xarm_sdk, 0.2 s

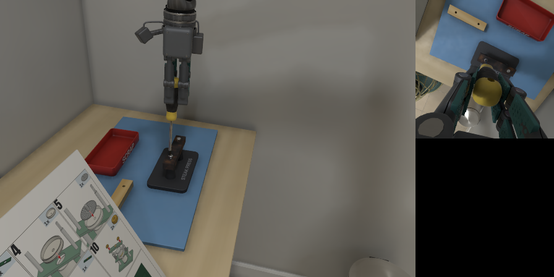R 710 -359 1060, 2 0 -100, 46 -89 1, 31. Base. Camera 346 209 1360, 38 -76 -53, -88 -48 7
arm.set_servo_cartesian([709.8, -358.6, 1059.6, 179.7, -0.8, 27.5])
arm.set_gripper_position(236)
base.move(0.0, 0.0, 0.0)

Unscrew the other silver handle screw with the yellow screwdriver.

arm.set_servo_cartesian([713.4, -364.2, 1051.3, 180.1, -0.5, 55.1])
arm.set_gripper_position(162)
